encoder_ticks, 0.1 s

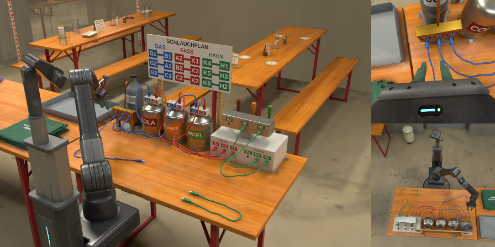R joints -50 50 53 -22 63 61, 616 453 190, 42 -1 -91, -5 -100 -1, 34. Torso joints 374. Base. Camera -946 -1060 1099, 76 48 -43, 53 -85 -1
1480,2618,2646,1799,2764,2738,34,374,0,0,2048

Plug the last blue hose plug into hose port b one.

1466,2536,2757,1789,2784,2852,34,374,0,0,2048
